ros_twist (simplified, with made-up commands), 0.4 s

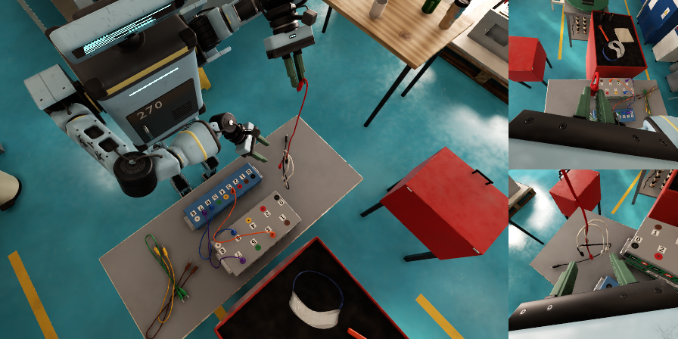R 420 196 248, 53 47 -71, 68 -73 3, 59. L 440 268 596, 68 -16 -71, -22 -98 0, 11. Base. Camera 734 -133 1149, -29 26 -92, 63 77 2

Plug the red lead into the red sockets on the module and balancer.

right_twist: {linear: {x: 0.000, y: 0.000, z: 0.000}, angular: {x: 0.00, y: 0.00, z: 0.00}}
right_gripper: {position: 0.060}
left_twist: {linear: {x: -0.004, y: -0.001, z: 0.211}, angular: {x: 0.00, y: -0.03, z: -0.06}}
left_gripper: {position: 0.000}
cmd_vel: {linear: {x: 0.000, y: 0.000}, angular: {z: 0.000}}
